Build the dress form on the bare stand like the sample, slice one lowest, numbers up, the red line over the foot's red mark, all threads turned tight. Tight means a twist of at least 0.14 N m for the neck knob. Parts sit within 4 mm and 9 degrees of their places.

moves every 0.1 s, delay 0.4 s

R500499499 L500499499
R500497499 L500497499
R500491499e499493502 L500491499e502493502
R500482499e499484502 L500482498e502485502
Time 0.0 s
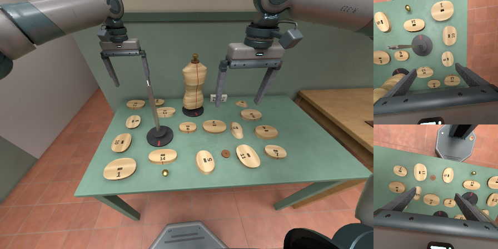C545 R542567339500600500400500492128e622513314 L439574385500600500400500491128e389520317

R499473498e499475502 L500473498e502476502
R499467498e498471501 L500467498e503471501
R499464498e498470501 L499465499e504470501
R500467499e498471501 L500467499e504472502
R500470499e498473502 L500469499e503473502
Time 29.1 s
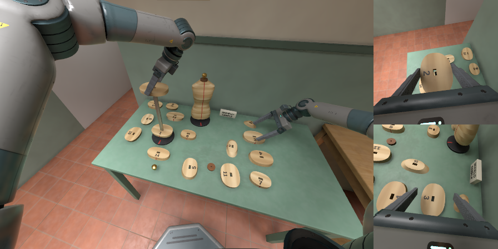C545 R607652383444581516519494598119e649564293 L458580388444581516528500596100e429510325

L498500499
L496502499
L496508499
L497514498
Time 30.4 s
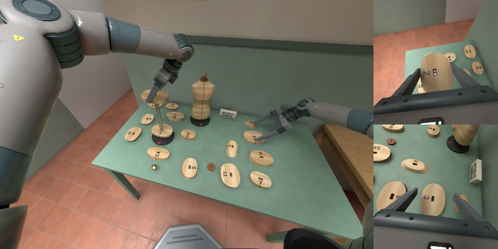C545 R607652383444581516519494598119e649564293 L457593388444581516528500596100e428518328

R499511498 L499577499e512550510
R499522498501501500500 L499575499e513550508
R499530498 L499570499e513548506
R499530499 L499557499
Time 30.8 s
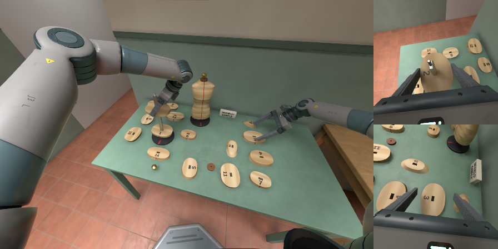C545 R607652383444581516519494598119e649565293 L457617388444581516527500596100e429533332

R498524498e492512510 L499541499
R499514499 L499523499
R499506498500500500476 L499510498501500499525
hold
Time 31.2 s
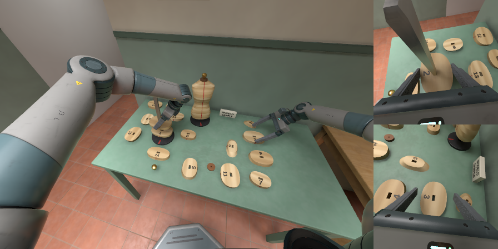C545 R607658383444581517519493598119e648567293 L457639388444581515527501596100e432544334

hold
R499499499
R499498499 L500498499
R499490499500500500496 L504492498
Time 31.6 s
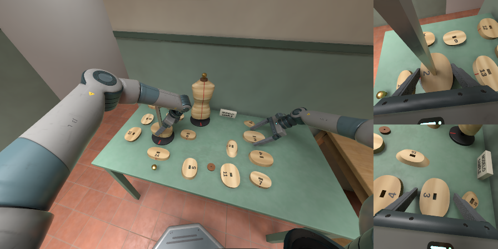C545 R607665382444581517520493598107e647570295 L457650388444581516527500596109e434551335

R498479499 L510484495500501500500
R493462500 L521473488500505501500
R484450499 L530465480500510501500
R469443499500501500500 L535468470500519502500
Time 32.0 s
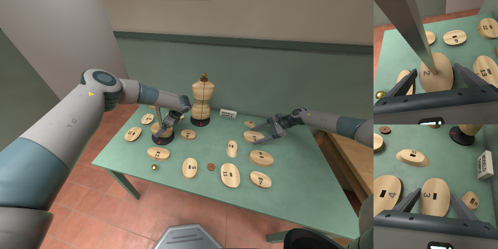C545 R607664382444581517519493598098e647570295 L457650388444582516527500596125e434551335

R455442500e502473501 L536476463499528503500
R443445501e498476506 L533487458499534504500
R436448501500501500500e494477513 L532494457500536504500
R433452500 L531499455500537504500
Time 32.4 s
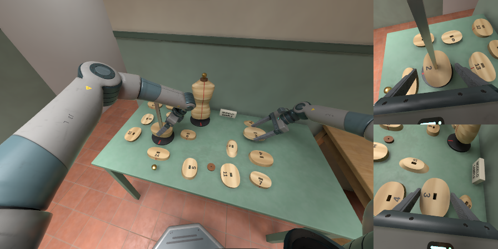C545 R604653382444581517520493598098e648566293 L464642384445581520534500594125e435546334

R432454500 L531501454500537504481
R431456500500501500500 L531503454500537504500
R430457501 L531505453501537503500
R430457501 L532507453501537503500e509509502
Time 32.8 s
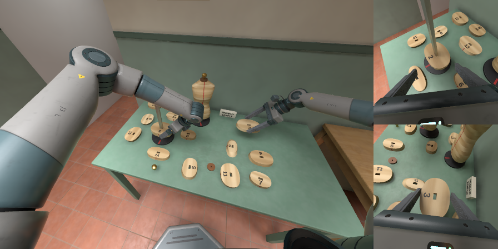C545 R584634383445581518521493597098e649555294 L477637370455579542570502572125e438535333

R430457501500501501500 L533508453502537503500e510514503
R430457501 L533510453502537503500e515516502
R430458500 L533513452502536502500e515523502
R430458500500501500500 L532517453502530502500e516534503
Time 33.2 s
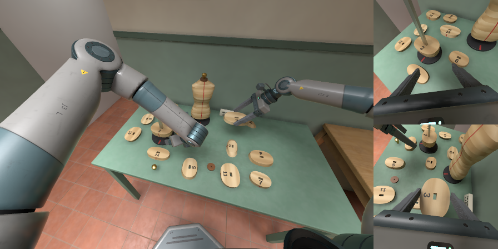C545 R561620384445581518522493597098e644549301 L487639355473576559593505536106e442534333

R430458500 L529522455502523501500e519540503
R429458501501501500500e473481523 L520525468501514500500e512545502
R430458501e455468530 L511524481501507500500e501543500
R430458501501501500500e451467529 L503517492e493532500
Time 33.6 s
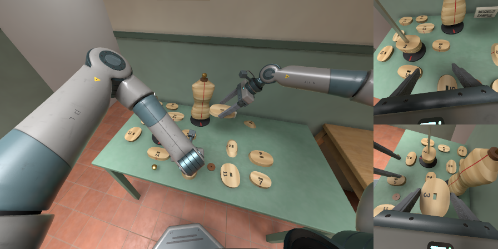C545 R542609385445581518523494597098e637543309 L497642342494574567600508501106e446538334

R429458501500501500500e446463528 Le493518501
R428459500
R428460500
R428462500501501500500
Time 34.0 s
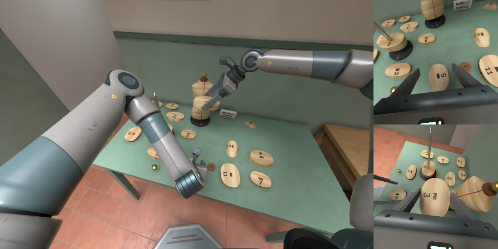C545 R516594386445581520524493597098e621531321 L504651331504574568598509484106e449555334

R427465500500502500500
R425470500e434477517
R424477501
R428489501501501501500
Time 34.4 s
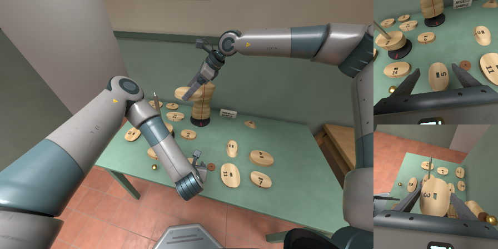C545 R496582386445581520525494597098e608523327 L504652331504573568598508484106e449557334

R436502500
R456513500
R476518499
R491515499
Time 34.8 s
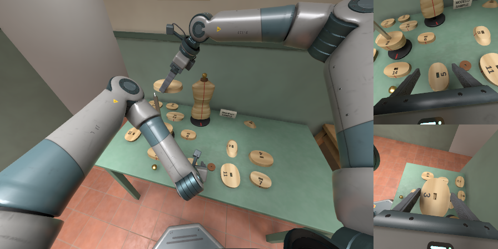C545 R469573387446582520527494596098e581514335 L504652331504573568598508484106e450557334

hold
hold
L500499499
hold
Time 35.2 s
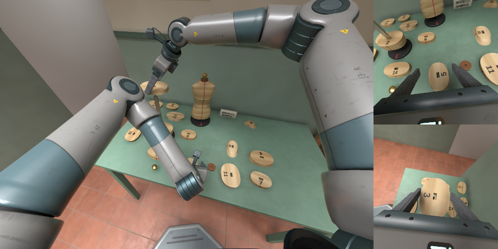C545 R458577388446581521527494596098e572515337 L504652331504573568598508484106e450557334

hold
hold
hold
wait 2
L500500499
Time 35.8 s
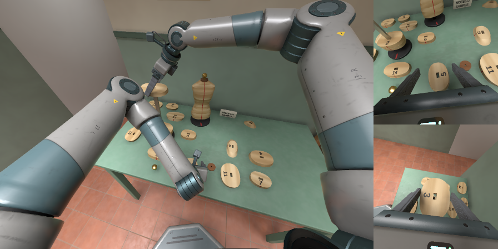C545 R458579388445581521527494596098e572516337 L504652331504573568598508484106e450557334

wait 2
R500501499500500499500
R500505499500501499500
R500511499
R499517499
R500523499
R500529499
R500540499e497520507
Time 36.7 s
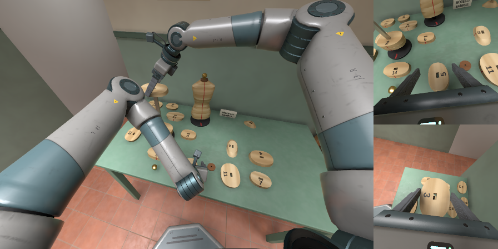C545 R458580388446581521528493596098e571517338 L504652331504573568598508484106e450557334

R500553499e494526509
R500567498e493532510
R500576498
R500581498
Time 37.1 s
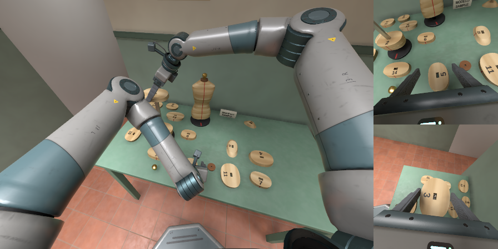C545 R458590388446581521528493596098e571521339 L504652331504573568598508484106e450557334

R500581499
R500580499
R500575498e486547507
R500562498e489538504
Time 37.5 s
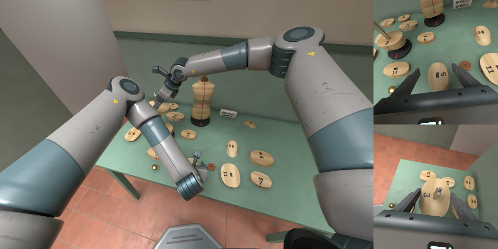C545 R458613388446582521528494596098e569531342 L504652331504573568598508484106e450557334

R500545498
R500525498
R500511498500500500527
hold
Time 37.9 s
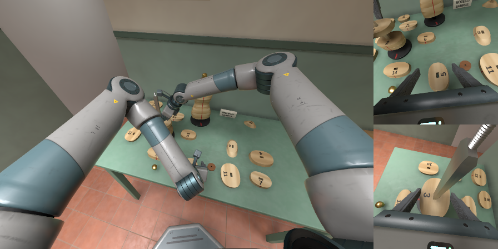C545 R458638388446581521528494596098e565546344 L504652331504573568598508484106e450557334

hold
hold
R501498498
R505491497
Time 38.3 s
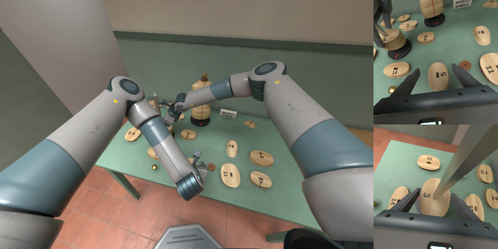C545 R458645388446581521528494596125e564550345 L504652331504573568598508484106e450557334

R512483494500501500500
R527472490500506500500
R541467487500512499500
R550474485500520499500e547480491
R552484486500526499500e550501491
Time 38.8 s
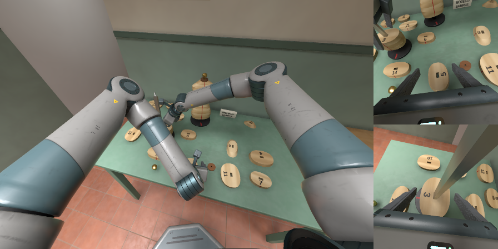C545 R458645388446581521528494596125e565550345 L504652331504573568598508484106e450557334

R553495488500531500500e547518492
R557500490500536500500e541522492
R561503489500540501500e535522492
R564504487501542500500e531523492
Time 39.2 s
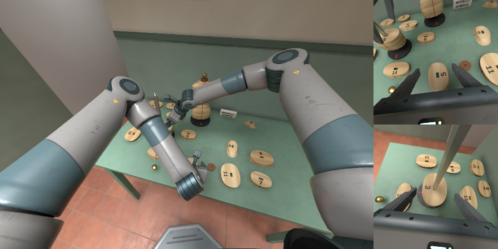C545 R472635384450582529542493591125e580541342 L504652331504573568598508484106e450557334

R566504486501542500489e523518493
R566505485501542500500e519518493
R567504484500542500500e516515495
R568506483500542499500e513514496
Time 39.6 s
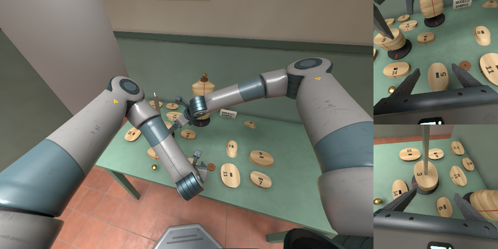C545 R491636380465582546574494567125e593548339 L504652331504573568598508484106e450557334

R568504482500542499500e510511496
R568505481500542499500
R568505480500543499500
R568505479499543499500
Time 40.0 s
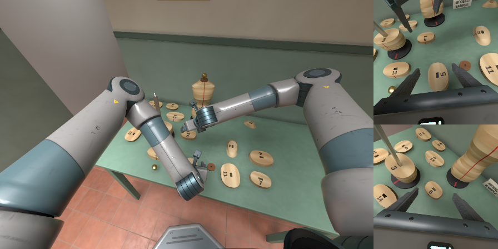C545 R512637376489581557596494526114e599553337 L504652331504574568598508484106e450556334

R568505478499543498500e514512493
R567505477499542498500e517511491
R567504477499542498500e520509489
R566505476499542499500e524510486
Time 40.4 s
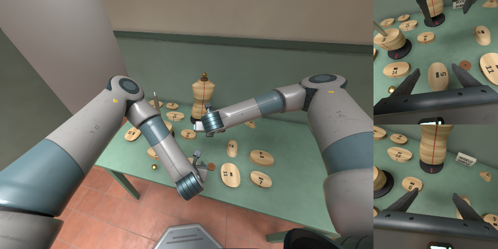C545 R532637371513581557599495485114e603555335 L504651331504573568598508484106e449556334

R565505475500543499500e525503486
R564505475500543499500e524495486
R563505474500542499500e525494484
R562504475499542499500
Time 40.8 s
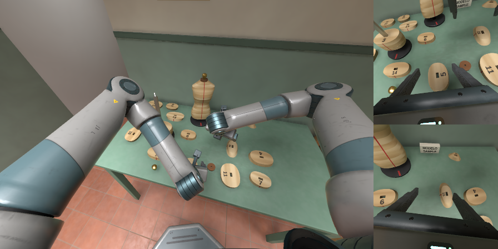C545 R554640364538581544581494441114e609560332 L504652332504573568598508484106e450557334

R562505474499542499500
R561506474499542500500
R559509475500538500500
R557512477500531500500
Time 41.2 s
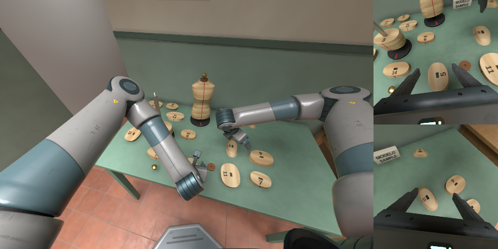C545 R578642355555581518539494408114e620560325 L504652331504573568598508484106e449557334

R547516481500521499500
R531519488
R515518493
hold
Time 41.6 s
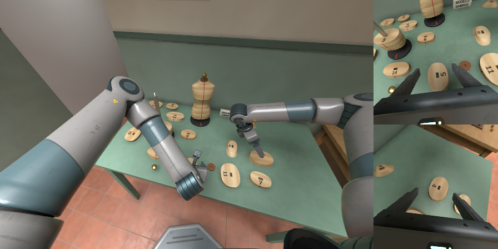C545 R595644348558582494498493400114e629561318 L504652331504573568598508484106e449557334

hold
hold
R499499499
hold
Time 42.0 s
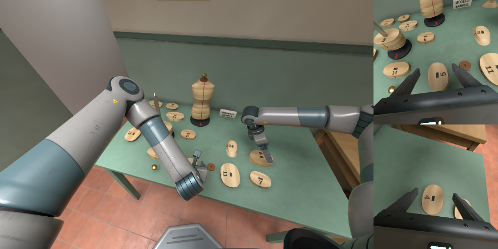C545 R608650344556581483480493402114e635564311 L504652332504573568598509484106e449557335

hold
R499505500
R499512500500501500500e496503504
R500524500
R500531501
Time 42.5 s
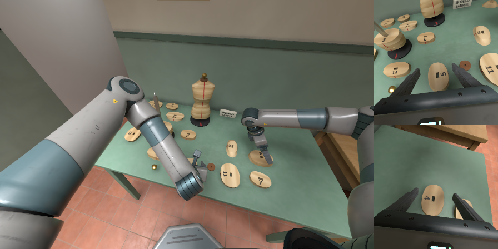C545 R608652343556581483480493402114e636565311 L504652332504573568598508484106e449557334

R500531500
R499525500
R499515499
R499507499501500500476
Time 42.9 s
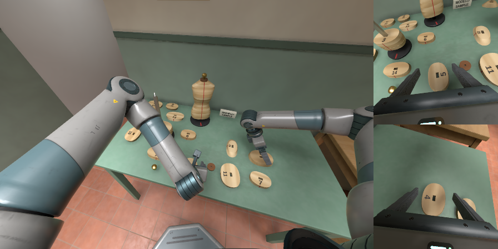C545 R608658344556581482479493402114e634567312 L504652332504573568598508484106e449557335

hold
hold
hold
R500498499
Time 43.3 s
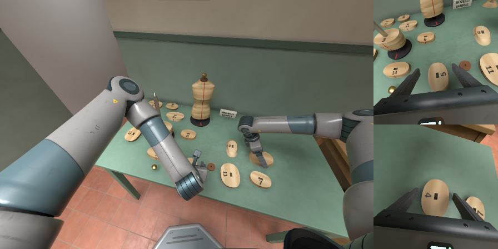C545 R608665344556581482479493402108e632571313 L504652332504573568598508484106e449557334

R500492499
R499485499
R497472500500499500500
R493462502500497500500
R483453508500489500500e498476506
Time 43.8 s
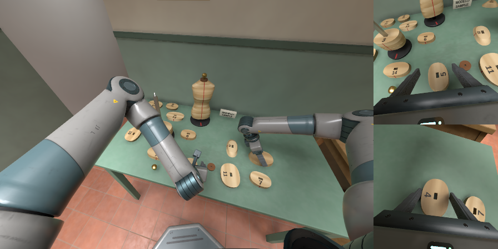C545 R609665344556581482479493402093e633571313 L504652332504573568598508484106e449557334

R471449516500481500500
R457449524500471500500
R447451530500464499500
R441455533500460499500
